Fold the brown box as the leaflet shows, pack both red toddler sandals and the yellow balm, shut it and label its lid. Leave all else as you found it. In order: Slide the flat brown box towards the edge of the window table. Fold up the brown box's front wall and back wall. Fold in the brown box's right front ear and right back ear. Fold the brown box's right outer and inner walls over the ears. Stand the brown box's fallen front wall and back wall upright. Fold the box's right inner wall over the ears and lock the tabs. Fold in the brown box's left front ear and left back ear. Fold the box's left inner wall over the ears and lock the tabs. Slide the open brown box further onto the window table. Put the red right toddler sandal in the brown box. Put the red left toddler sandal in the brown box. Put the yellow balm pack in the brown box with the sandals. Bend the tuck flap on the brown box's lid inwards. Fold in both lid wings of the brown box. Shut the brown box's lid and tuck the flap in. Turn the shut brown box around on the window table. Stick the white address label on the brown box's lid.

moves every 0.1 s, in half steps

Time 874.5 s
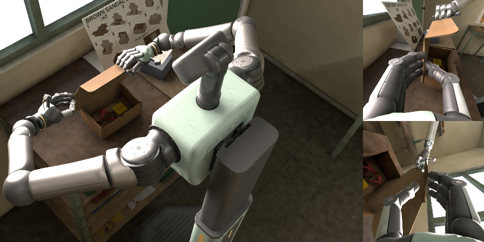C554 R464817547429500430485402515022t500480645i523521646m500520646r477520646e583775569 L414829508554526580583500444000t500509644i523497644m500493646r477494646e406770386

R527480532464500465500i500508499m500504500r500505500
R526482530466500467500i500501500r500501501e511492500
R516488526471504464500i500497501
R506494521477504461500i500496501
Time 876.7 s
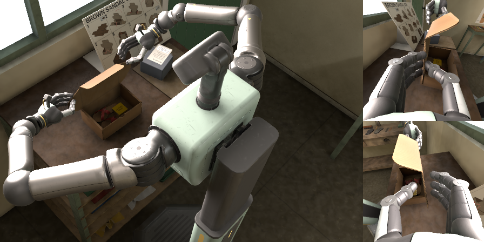C554 R464818561430542442436500577028t500477645i523522647m500522646r477522647e585763571 L414829509554526580583500444000t500509644i523497644m500493646r477494646e406771386

R495510491500498500500 Lt500501500i500499500m500499500r500499500
R493514490t500503500m500496500
R493514490500498500500t500504499i500498499m500499500r500498499 Lt500501500i500498500m500499500r500499500
R496514490500498500500t500501500i500499500m500498500r500499500 Lm500499500r500499500
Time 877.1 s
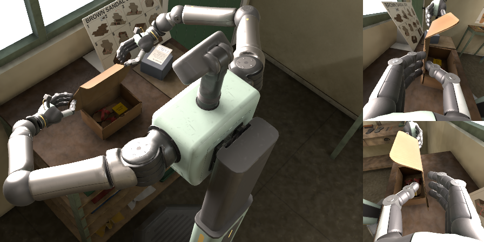C554 R463821560431542441435500576019t500481645i523517647m500518646r477518647e583764571 L414829508554526580583500444001t500511645i523496644m500492647r477492647e406771386

R496514490500498500500t500502500i500498500m500499500r500498500 L503498500499502501500t500503500i500496501m500497500r500497500
R495516491t500502500i500497500m500496500r500497500 L510496510493504507500t500506499i500493501m500494500r500493500
R495520491t500504499i500498500m500499500r500498500 L518496522486508511500t500506500i500492502m500494500r500494500
R495522491t500501500 L520496527483510514500t500503500i500493502
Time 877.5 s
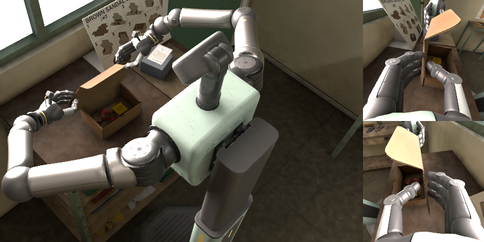C554 R461824558432542440434500575016t500483645i523515646m500516646r477515647e581766571 L415829510555530578581500442008t500514645i523492645m500489646r477488647e405768389

R496520493t500501500 L519494526483510514500
R499510496t500505498i500498499m500497499r500497499 L512496513488506508500i500497501r500499500
Rt500500501i500499500m500499500r500499500
R502498496t500501500 L502498496
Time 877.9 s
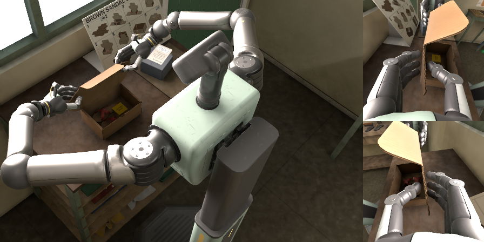C554 R461828557432542440434500575011t500486644i523514646m500515646r477514646e580767571 L418829515557542571578500437013t500516645i523486646m500485647r477485647e404764395

Rt500503499i500498500m500499500r500498500 Lt500499500i500502500m500502500r500502500
Rt500502500i500498500m500498500 Lt500495500i500505500m500505500r500505500
Rt500504500i500496500m500496500r500495500
Rt500503501i500496500 Lt500495500i500505500m500505500r500505500
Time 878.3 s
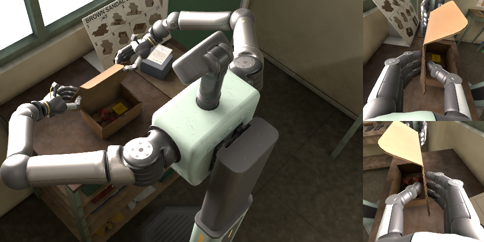C554 R460828557432542440434500575008t500488644i523512646m500513646r477512646e580767571 L418829514557542571578500437007t500514645i523489647m500489647r477489647e404764395

Rt500503500i500496500m500496500r500495500 Lt500495500i500505500m500505500r500505500
Rt500504500i500496500m500496500r500501500 Lt500495500i500505500m500505500r500505500
Rt500504500i500496500m500496500 Lt500499500i500502500m500502500r500502500
Rt500499500i500496500m500496500 Lt500495497i500503498m500502498r500502498
